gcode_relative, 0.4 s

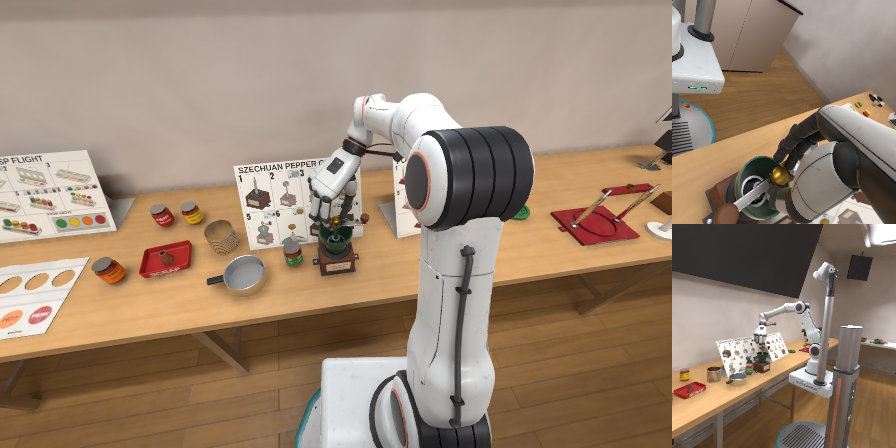R 522 147 1015, -2 0 -100, -63 77 1, 35, tips 21 38 176, 34 95 178, 9 95 178, -14 57 94, -30 56 85. Base. Head -1 48. Camera 21 156 1550, 67 -1 -75, -2 -100 0

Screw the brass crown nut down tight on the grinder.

G91 G1 X0.4 Y0.0 Z-0.9 A0.5 B-0.5 C0.0 S16.9
M100 (thumb) 0.0 10.9 0.0
M100 (index) 0.0 -11.0 0.0
M100 (middle) 0.0 -11.1 0.0
